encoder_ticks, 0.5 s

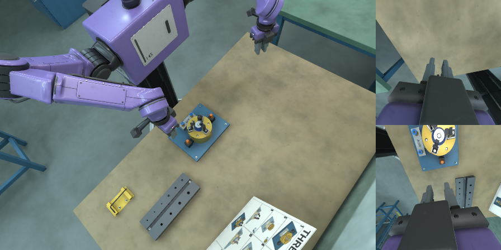R joints 165 40 19 131 -32 -69 -26, 383 -230 194, 1 1 -100, 100 0 1, 30. L joints 160 53 9 126 -49 -70 31, 401 309 132, 0 0 -100, -46 -89 0, 20. Torso joints 790. Base. Camera 715 -342 898, -38 22 -90, 74 66 -15
3927,2506,2264,3535,1678,1266,1753,30,3869,2654,2148,3485,1494,1256,2406,20,790,0,0,2048

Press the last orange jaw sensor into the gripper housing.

3991,2952,2277,3537,1603,806,1922,30,3872,2655,2146,3486,1494,1256,2405,20,789,0,0,2048
